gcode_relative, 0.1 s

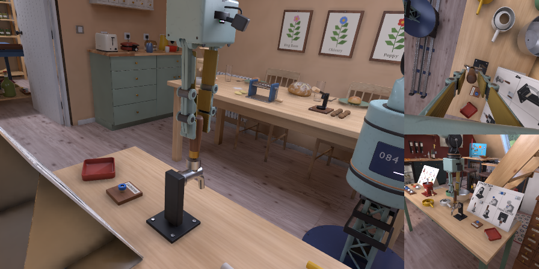R 830 -310 236, 0 0 -100, 99 15 0, 41. Camera 1210 48 421, -69 -62 -37, -68 73 7

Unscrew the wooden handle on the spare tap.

G91 G1 X0.0 Y0.0 Z0.0 A0.0 B0.0 C-8.5 S40.6
